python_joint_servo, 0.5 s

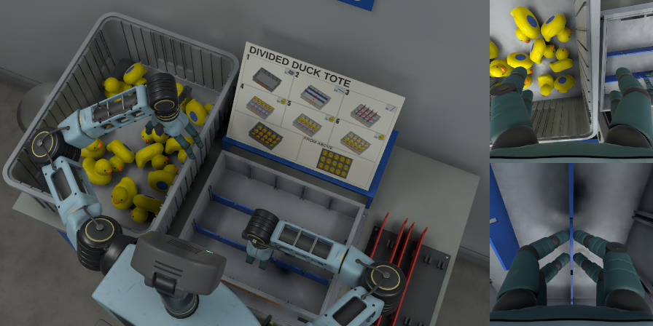R joints 76 25 -98 120 -109 85 88, 320 -27 50, 1 -1 -100, -99 -15 -1, 4, tips 18 -10 130, 19 10 131, -19 10 131, -19 -10 131. L joints 70 65 -48 116 93 -115 138, 410 291 255, 0 0 -100, 0 -100 0, 112, tips 19 66 131, 19 -66 131, -19 -66 131, -19 66 131. Torso joints 594. Base. Camera -103 -261 1699, 34 23 -91, 53 -85 -1
right.servo_j([1.321, 0.442, -1.706, 2.089, -1.897, 1.490, 1.530])
right.gripper.move(0.004)
right.move_thumb(0.018, -0.010, 0.130)
right.move_index(0.019, 0.010, 0.131)
right.move_middle(-0.019, 0.010, 0.131)
right.move_ring(-0.019, -0.010, 0.131)
left.servo_j([1.219, 1.139, -0.839, 2.020, 1.617, -2.001, 2.408])
left.gripper.move(0.112)
left.move_thumb(0.019, 0.066, 0.131)
left.move_index(0.019, -0.066, 0.131)
left.move_middle(-0.019, -0.066, 0.131)
left.move_ring(-0.019, 0.066, 0.131)
torso.move(0.594)
base.move(0.000, 0.000, 0.000)

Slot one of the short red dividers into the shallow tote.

right.servo_j([1.486, 0.585, -1.543, 2.189, -1.691, 1.599, 1.176])
right.gripper.move(0.010)
right.move_thumb(0.018, -0.013, 0.130)
right.move_index(0.019, 0.013, 0.130)
right.move_middle(-0.019, 0.014, 0.131)
right.move_ring(-0.019, -0.014, 0.131)
left.servo_j([1.220, 1.139, -0.839, 2.020, 1.617, -2.001, 2.409])
